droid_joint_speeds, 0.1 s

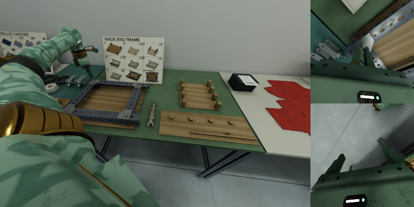R joints 41 122 -22 122 148 -99 47, 341 -457 208, 0 -1 -100, 0 100 -1, 110. L joints 132 93 -112 56 124 -116 169, 336 748 100, 0 0 -100, -24 -97 0, 12. Torso joints 218. Base. Head 42 46. Camera 180 54 448, 51 47 -72, 67 -74 0

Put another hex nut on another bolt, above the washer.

[-0.01, 0.00, 0.01, 0.00, 0.00, 0.00, 0.00, 0.00, -0.14, 0.01, -0.11, 0.00, -0.02, 0.29, -0.15, 0.92, 0.000, 0.000, 0.000, 0.00, 0.00, 0.00]
